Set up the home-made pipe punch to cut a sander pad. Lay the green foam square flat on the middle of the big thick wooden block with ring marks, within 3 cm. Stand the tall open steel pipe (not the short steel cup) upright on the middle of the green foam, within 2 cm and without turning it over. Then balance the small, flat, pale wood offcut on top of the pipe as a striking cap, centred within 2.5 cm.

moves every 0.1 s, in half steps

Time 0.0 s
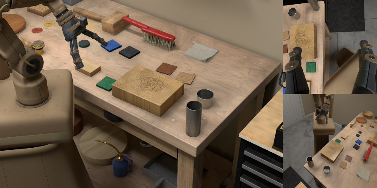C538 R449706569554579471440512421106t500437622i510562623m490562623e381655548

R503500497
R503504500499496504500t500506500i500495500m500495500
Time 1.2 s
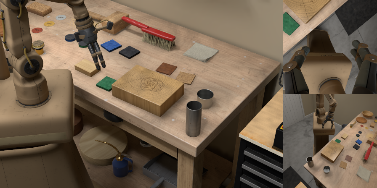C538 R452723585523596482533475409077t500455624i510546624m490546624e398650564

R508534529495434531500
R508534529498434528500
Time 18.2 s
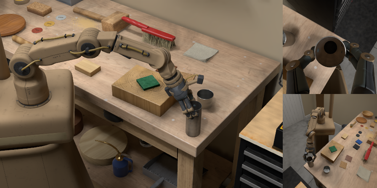C538 R531749547550587493487500401044t500471622i510528623m490530623e451688557

R496480504499498499500
R489462512500496497500
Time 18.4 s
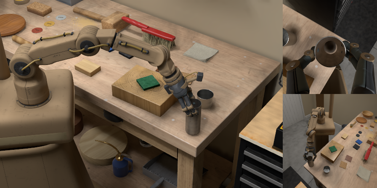C538 R530746548550586493488499401044t500471622i510528623m490530623e450687558

R481448523501496499500
R469442539500492500500
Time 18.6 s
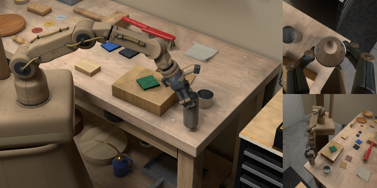C538 R528740552551586494489500401044t500471622i510528623m490530623e448681559

R459446555500488503500
R452456565500484503500
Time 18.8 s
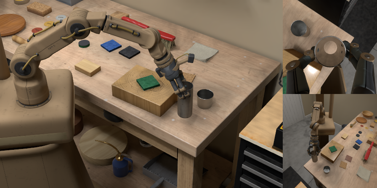C538 R523734558551586497495500400044t500471622i510528623m490530623e444674561

R447466571500482503500
R445476575500480503500
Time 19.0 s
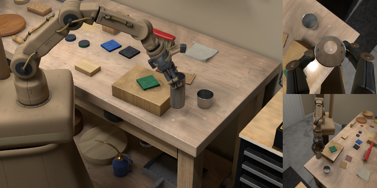C538 R517731567550586500502499400044t500471622i510528623m490530623e438668564

R444482577501478501500
R443486578501476501500
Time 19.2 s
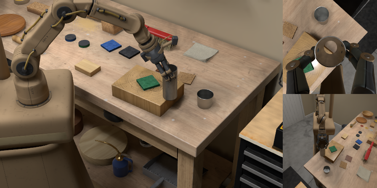C538 R511729576550586504510499401044t500471622i510528623m490530623e433663567

R441490579501476501500
R441494579501476501500
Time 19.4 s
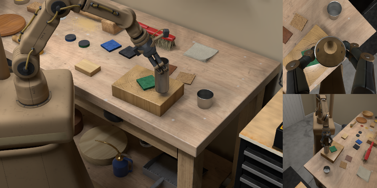C538 R504728585550586509519499402044t500471622i510528623m490530623e429660569

R445496575501476501500
R454500564501478501500
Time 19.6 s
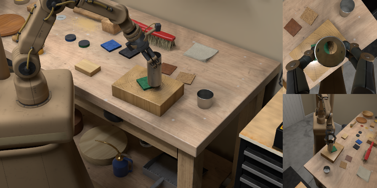C538 R498728593549586513527499404044t500471622i510528623m490530623e425658571

R463506551501482501500
R477510530501488501500
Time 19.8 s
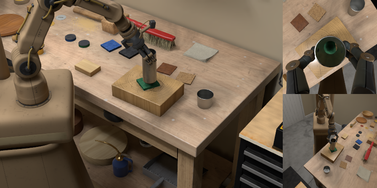C538 R495729598548586516533499405044t500471622i510528623m490530623e422657573

R488512516501492501500
R496510507
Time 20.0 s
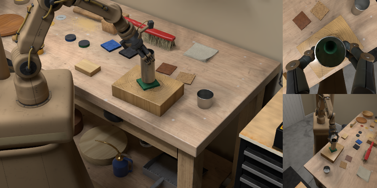C538 R494730599548586517535499406044t500471622i510528623m490530623e422657573

R499508501
hold
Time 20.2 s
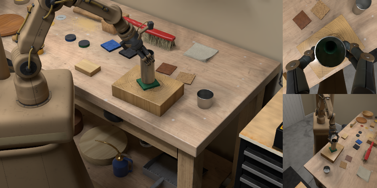C538 R494731600547586517535499406044t500471622i510528623m490530623e423657573

hold
hold
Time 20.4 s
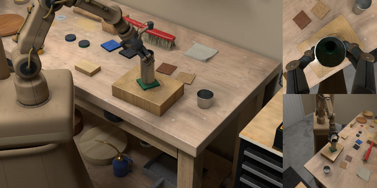C538 R494731600547586517535500406044t500471622i510528623m490530623e423657573

R500502497
R500506497
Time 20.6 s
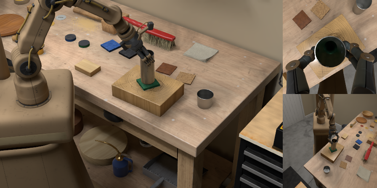C538 R493732600547586517535500406044t500471622i510528623m490530623e423657573

R500508497
R500510497
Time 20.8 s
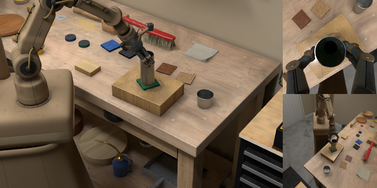C538 R494733600548586517535500406044t500471622i510528623m490530623e423657573

R500508497
R500498497
